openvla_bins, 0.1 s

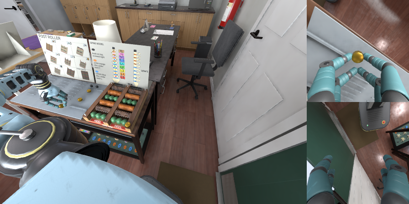R 397 205 201, 0 66 75, -74 -51 44, 112, tips 19 -66 131, 19 66 131, -19 66 131, -19 -66 131. L -555 8 656, -1 66 75, -94 24 -22, 20, tips 19 18 130, 19 -19 131, -19 -7 127, -19 6 127. Base. Head 33 49. Camera 550, 0 -66 -75

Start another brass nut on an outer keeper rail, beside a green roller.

128 128 128 128 128 128 255 128 128 128 128 128 128 128 128 128 128 128 128 140 126 118 128 125 124 13 128 128 128 128 128 128 128 128 128 128 128 128 128 128 128 128 128
